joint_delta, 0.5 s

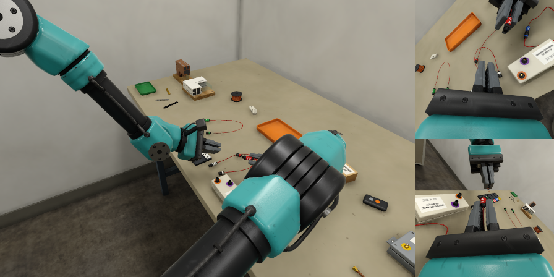R joints 11 68 52 61 101 13, 717 -172 94, -23 97 0, 69 16 71, 9. L joints -20 51 111 -19 -32 129, 695 -54 105, 64 -61 -46, -74 -36 -56, 4. Camera 165 -393 600, 67 45 -59, 54 -84 -4

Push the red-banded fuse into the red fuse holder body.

R500500500500500500491 L453518487463481415496
